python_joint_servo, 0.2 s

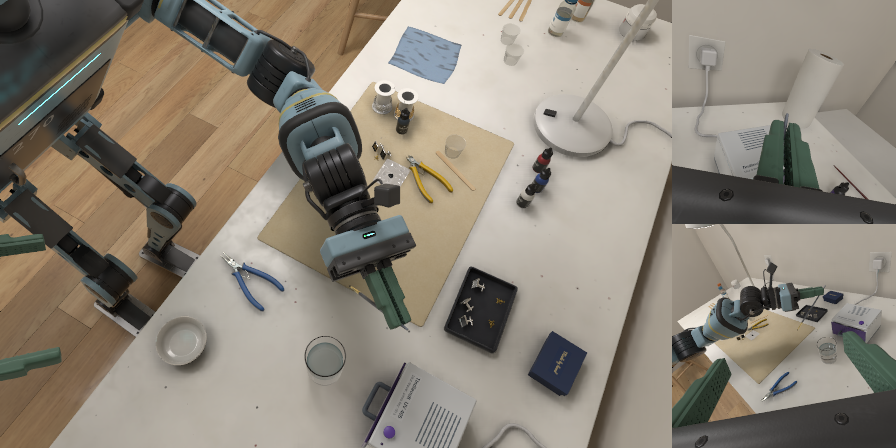R joints 79 71 -3 124 -72 61 1, 479 -269 1095, 59 74 -32, 76 -64 -8, 110. L joints 103 6 -52 67 -142 33 22, 785 -56 955, 78 -60 -19, -59 -80 11, 4. Torso joints 272. Camera 809 -292 1575, -22 44 -87, 87 49 3
right.servo_j([1.379, 1.246, -0.057, 2.163, -1.255, 1.056, 0.021])
right.gripper.move(0.110)
left.servo_j([1.806, 0.107, -0.901, 1.167, -2.485, 0.571, 0.381])
left.gripper.move(0.004)
torso.move(0.272)

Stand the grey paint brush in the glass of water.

right.servo_j([1.378, 1.246, -0.056, 2.163, -1.253, 1.056, 0.020])
left.servo_j([1.787, 0.006, -0.906, 1.076, -2.509, 0.369, 0.325])
left.gripper.move(0.006)
